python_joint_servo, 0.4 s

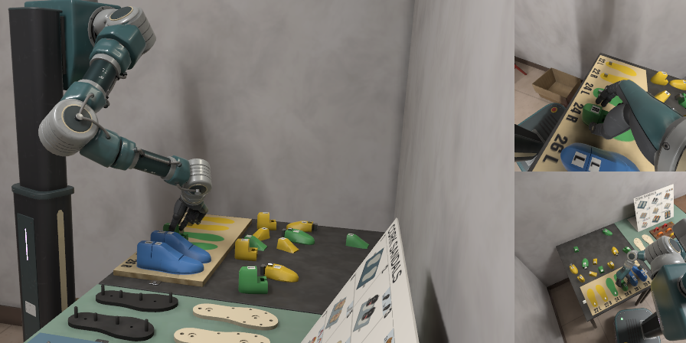R joints -53 13 29 113 81 -63 -55, 134 -249 62, -16 39 -91, 93 36 -1, 41, tips 15 18 125, 23 73 125, 6 75 125, -11 43 56, -22 42 51. Torso joints 814. Base. Camera -842 -1167 511, 81 55 -21, 56 -83 4
arm.servo_j([-0.934, 0.234, 0.512, 1.966, 1.406, -1.100, -0.958])
arm.gripper.move(0.041)
arm.move_thumb(0.015, 0.018, 0.125)
arm.move_index(0.023, 0.073, 0.125)
arm.move_middle(0.006, 0.075, 0.125)
arm.move_ring(-0.011, 0.043, 0.056)
arm.move_little(-0.022, 0.042, 0.051)
torso.move(0.814)
base.move(0.000, 0.000, 0.000)

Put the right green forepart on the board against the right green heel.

arm.servo_j([-0.966, 0.200, 0.716, 1.970, 1.499, -1.039, -0.766])
arm.gripper.move(0.061)
arm.move_thumb(0.015, 0.008, 0.125)
arm.move_index(0.024, 0.084, 0.125)
arm.move_middle(0.006, 0.085, 0.125)
arm.move_ring(-0.010, 0.041, 0.064)
arm.move_little(-0.021, 0.040, 0.057)
